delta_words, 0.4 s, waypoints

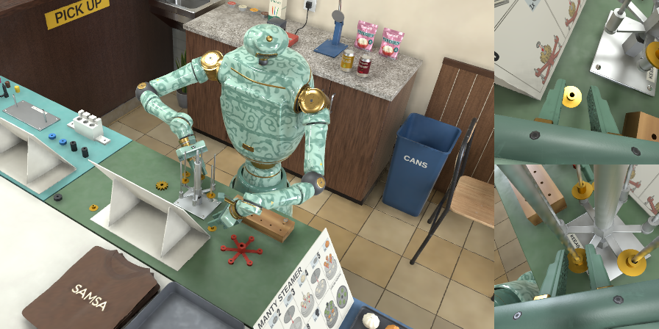R -108 1253 1458, 41 72 -56, -80 -1 -60, 24. L -45 1311 1262, -64 71 28, 39 -1 92, 30. Base. Camera 1356, 4 63 77, 100 -6 0

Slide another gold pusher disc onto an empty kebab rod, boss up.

R left 13 up 18 away 15 close 1 L left 5 down 26 close 5
